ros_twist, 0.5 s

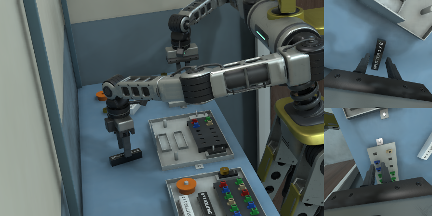R 292 -346 87, 0 0 -100, 100 0 0, 18. L 550 3 44, 0 0 -100, -23 97 0, 46. Base. Camera 579 1427 897, -10 -88 -46, -98 16 -10

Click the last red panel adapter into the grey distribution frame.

right_twist: {linear: {x: -0.011, y: -0.232, z: -0.048}, angular: {x: 0.00, y: 0.00, z: 0.00}}
right_gripper: {position: 0.018}
left_twist: {linear: {x: 0.000, y: 0.000, z: 0.000}, angular: {x: 0.00, y: 0.00, z: 0.00}}
left_gripper: {position: 0.046}
cmd_vel: {linear: {x: 0.000, y: 0.000}, angular: {z: 0.000}}
